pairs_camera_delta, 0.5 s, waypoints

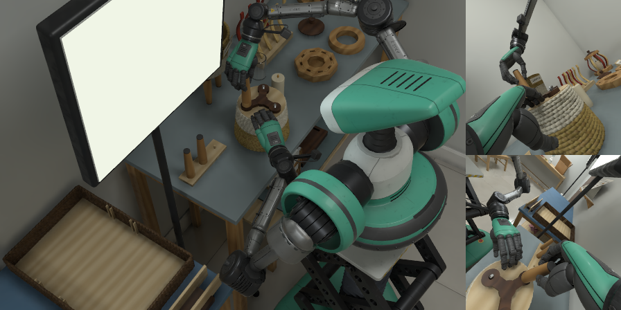R 41 -218 1780, 5 62 78, -55 67 -50, 15, tips 14 33 123, 21 64 125, 4 63 124, -13 59 122, -28 61 109. L 113 -86 1836, -15 -17 97, 27 94 21, 77, tips 15 0 124, 20 -93 125, 3 -93 125, -13 -94 121, -28 -95 107. Base. Camera 1506, -4 -62 -78

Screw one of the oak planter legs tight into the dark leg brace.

R: position x=-4 y=+2 z=+0 rotation rx=+2.3 ry=+31.9 rz=+39.9 grip=-15 thumb thumb_x=+6 thumb_y=+27 thumb_z=-11 index index_x=-1 index_y=-18 index_z=-6 middle middle_x=+0 middle_y=-7 middle_z=-2 ring ring_x=+0 ring_y=+1 ring_z=+0 little little_x=+0 little_y=+1 little_z=+0 | L: position x=-1 y=+4 z=+5 rotation rx=-1.0 ry=+0.6 rz=-0.3 grip=-15 thumb thumb_x=+0 thumb_y=+0 thumb_z=+1 index index_x=+1 index_y=+0 index_z=+0 middle middle_x=+1 middle_y=+14 middle_z=-1 ring ring_x=+0 ring_y=+0 ring_z=+0 | base forward=+0 left=+0 turn_left=+0.0
